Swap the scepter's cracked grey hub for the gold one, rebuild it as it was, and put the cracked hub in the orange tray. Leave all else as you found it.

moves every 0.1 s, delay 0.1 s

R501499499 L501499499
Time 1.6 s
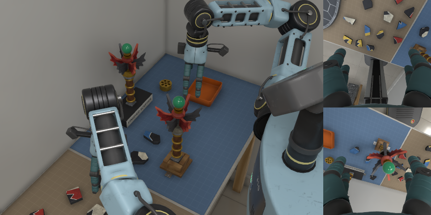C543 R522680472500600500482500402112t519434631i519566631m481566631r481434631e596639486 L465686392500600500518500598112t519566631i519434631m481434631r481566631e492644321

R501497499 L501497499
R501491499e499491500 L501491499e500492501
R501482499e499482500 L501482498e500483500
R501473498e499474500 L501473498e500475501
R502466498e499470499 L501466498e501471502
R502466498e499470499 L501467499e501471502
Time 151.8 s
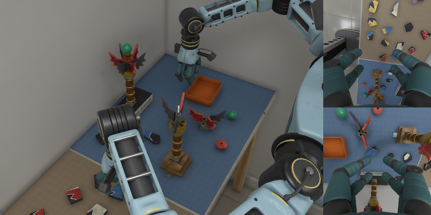C543 R521707506500600500456500410021t518482631i519519631m481517631r481483631e595636518 L475685375500600500407500537056t518536631i519464631m481464631r481536631e508643307

R508566523501485501500
R507567519501485501500
R506567515500485501500
R504559510500487501500
R503547506500490501500
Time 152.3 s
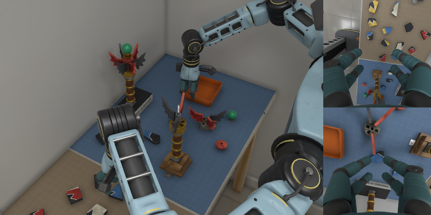C543 R524733516500600500476500403021t518482631i519519631m481517631r481483631e594647519 L475685375500600500407500537056t518536631i519464631m481464631r481536631e508643307

R502530502501494501500
hold
hold
hold
R501500500500500500500
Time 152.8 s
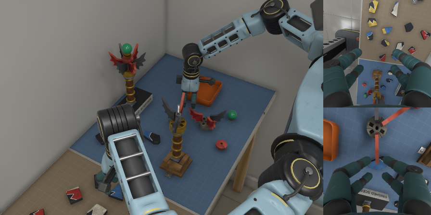C543 R525746517500600500485500401021t518482631i519519631m481517631r481483631e592653518 L475685375500600500407500537056t518536631i519464631m481464631r481536631e508643307

hold
hold
R501513500
R501527499500499500500
R501535499
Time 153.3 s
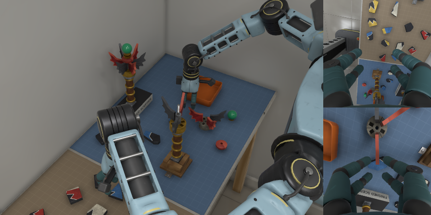C543 R524748517500600500485500401021t518482631i519519631m481517631r481483631e591653518 L475685375500600500407500537056t518536631i519464631m481464631r481536631e508643307

R501534500
R501524500
hold
hold
hold
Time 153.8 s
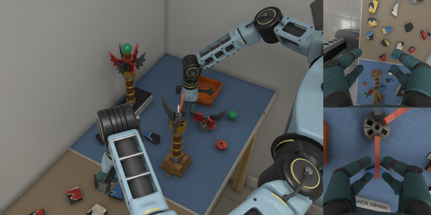C543 R524758517500600500486500401021t518482631i519519631m481517631r481483631e588660515 L475685375500600500407500537056t518536631i519464631m481464631r481536631e508643307

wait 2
Rt500504500i500495500m500496500r500504500
hold
Ri500495500
Rt500504500i500495500m500496500r500504500
Ri500495500m500496500r500504500
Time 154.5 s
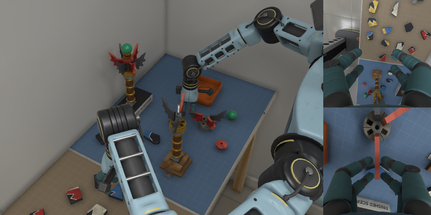C543 R524758517500600500486500401013t518485631i519514631m481514631r481486631e588660515 L475685375500600500407500537056t518536631i519464631m481464631r481536631e508643307

Rt500504500i500495500m500496500r500504500
Rt500504500i500495500m500496500r500504500
Rt500499500i500499500m500496500r500504500
Ri500500499m500496500r500504500
Ri500500499m500496500r500504500
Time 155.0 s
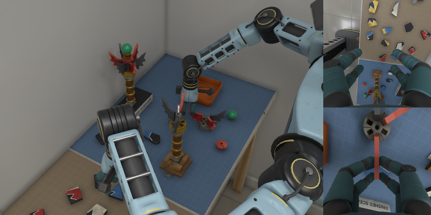C543 R524758517500600500486500401005t518489631i519510632m481509631r481491631e588660515 L475685375500600500407500537056t518536631i519464631m481464631r481536631e508643307

Rt500501500i500497499m500499500r500501500
Rt500505499i500492498m500495498r500505498
Rt500508497i500488495m500491495r500509495
Rt500509496i500487494m500489494r500511494
R501493499
